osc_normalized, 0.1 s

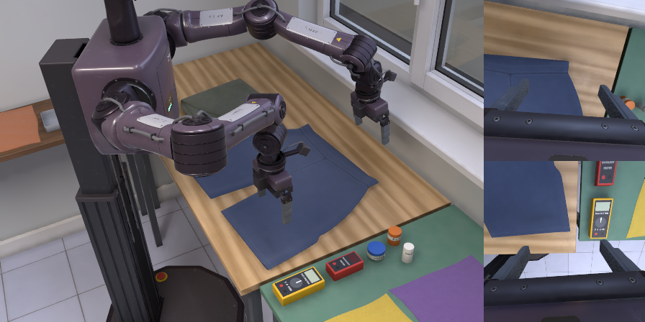R 396 -184 212, 0 0 -100, 53 -85 0, 110. L 680 132 212, 15 9 -98, 53 -85 0, 110. Base. Camera 440 -1193 1136, -9 79 -61, 100 5 -8

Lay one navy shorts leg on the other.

[0.001, 0.001, -0.017, 0.000, 0.000, 0.000, -1.00, -0.001, -0.002, -0.014, 0.000, 0.000, 0.000, -1.00, 0.000, 0.000, 0.000]
